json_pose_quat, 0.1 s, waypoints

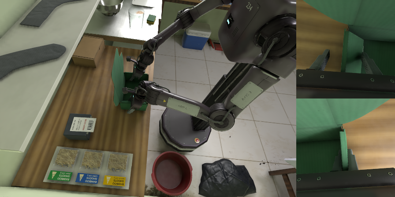R 571 -46 30, 42 -1 -91, -1 -100 1, 9. L 565 178 46, 39 0 -92, 0 -100 0, 75. Base. Camera 527 607 824, -8 -53 -85, -100 -1 10
{"right": {"position": [0.571, -0.046, 0.030], "rotation": [0.005, 0.976, -0.002, 0.216], "gripper": 0.009}, "left": {"position": [0.565, 0.178, 0.046], "rotation": [0.002, 0.980, 0.000, 0.201], "gripper": 0.075}, "base": [0.000, 0.000, 0.000]}

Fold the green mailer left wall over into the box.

{"right": {"position": [0.572, -0.046, 0.030], "rotation": [0.002, 0.977, -0.002, 0.214], "gripper": 0.007}, "left": {"position": [0.574, 0.179, 0.031], "rotation": [-0.001, 0.977, -0.001, 0.215]}}
